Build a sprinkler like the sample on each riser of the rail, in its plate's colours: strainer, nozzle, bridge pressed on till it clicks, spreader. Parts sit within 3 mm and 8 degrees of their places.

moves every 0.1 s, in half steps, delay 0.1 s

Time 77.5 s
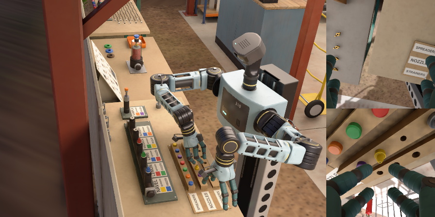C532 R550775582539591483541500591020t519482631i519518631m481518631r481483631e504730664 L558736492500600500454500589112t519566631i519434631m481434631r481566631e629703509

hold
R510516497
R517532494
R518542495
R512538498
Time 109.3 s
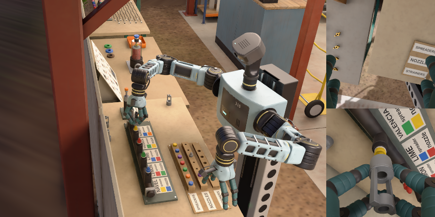C532 R476758623490597476592500462021t519482629i519520630m481504625r481496625e508723706 L558736492500600500454500589112t519566631i519434631m481434631r481566631e629704509

hold
R500500504
hold
R500500504
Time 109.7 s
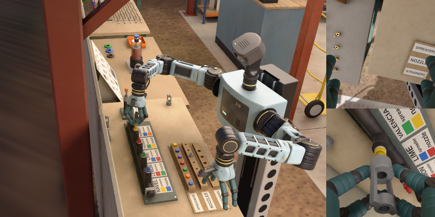C532 R476758623490597476592500462021t518482629i519519630m481504625r481496625e509723706 L558736492500600500454500589112t519566631i519434631m481434631r481566631e629704509

hold
hold
hold
R501498502499506498500
R499498503500512496500
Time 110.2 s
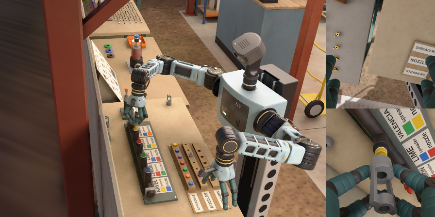C532 R476758624490597476592500462021t518482629i519519630m481504625r481496625e509723706 L558736492500600500454500589112t519566631i519434631m481434631r481566631e629704509

R498498501499516494500
R498502501500516491500
R501510502499512494500
R501520502
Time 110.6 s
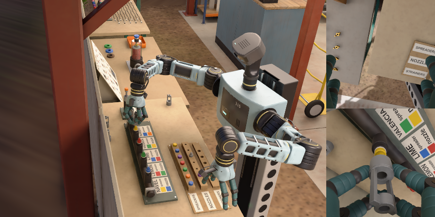C532 R475758624492597477589496454021t518482629i519519630m481504625r481496625e508723706 L558736492500600500454500589112t519566631i519434631m481434631r481566631e629704509

R501526502
R501530502
R502532504
R502532504
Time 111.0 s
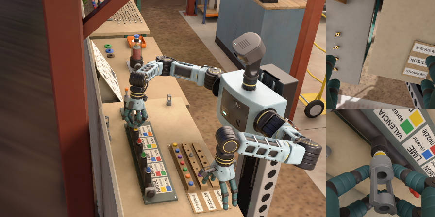C532 R475763624492597477588495452021t518482629i519519630m481504625r481496625e508725706 L558736492500600500454500589112t519566631i519434631m481434631r481566631e629704509

R501530502
R503530501
R503528501
R503528501
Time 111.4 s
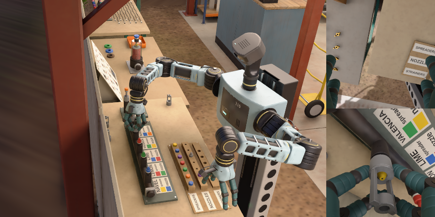C532 R475768624492597477588495452021t518482629i519519630m481504625r481496625e509726707 L558736492500600500454500589112t519566631i519434631m481434631r481566631e629704509

R501528502
R501534502
Rt501537476i500449453
R499530503
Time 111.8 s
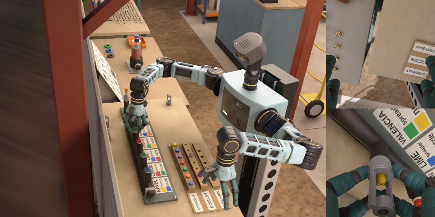C532 R476770624492597477588496452021t517481628i519518629m481504625r481496625e509727707 L559736492500600500454500589112t519566631i519434631m481434631r481566631e629704509

hold
hold
hold
R501516502
R501504502
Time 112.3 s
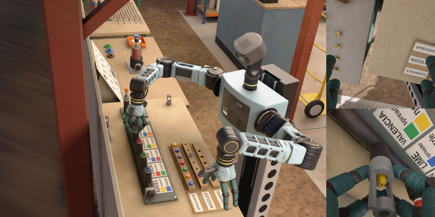C532 R476770624492597477588496452021t518482628i519519629m481504625r481496625e509727706 L559736492500600500454500589112t519566631i519434631m481434631r481566631e629704509

R499496503
R501492502
R501492502
hold
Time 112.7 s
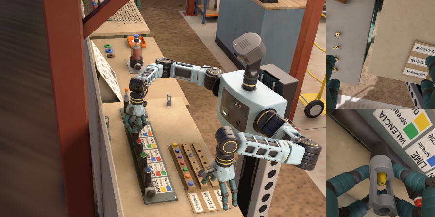C532 R475770624493597477588495452021t518482628i519519630m481504625r481496625e509727706 L558736492500600500454500589112t519566631i519434631m481434631r481566631e629704509

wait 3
R501496502t500520491i500467482m500478484r500522484
R501498502t499500500i500500499m500501500r500501500
Rt500498500i500502500m500502500r500498500
Rt500496500i500503500m500503500r500496500
